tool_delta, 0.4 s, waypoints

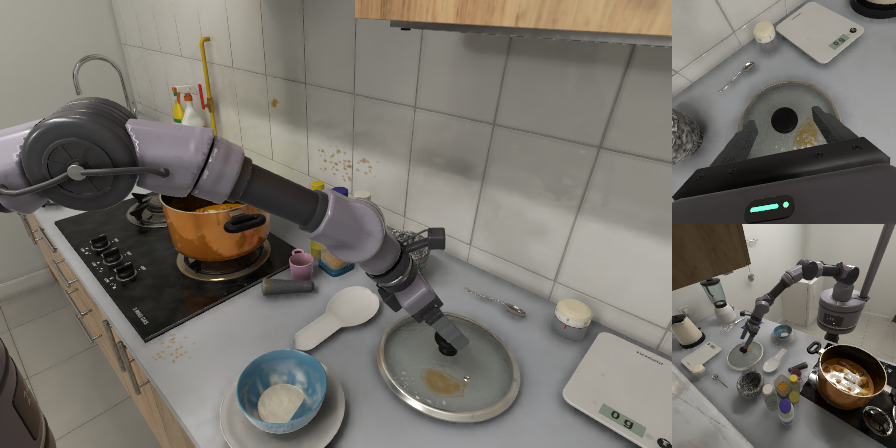R 184 484 520, 61 78 16, 26 0 -97, 90. Camera 588, 0 50 87, 100 0 0

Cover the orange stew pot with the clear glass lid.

R494500516500502500500
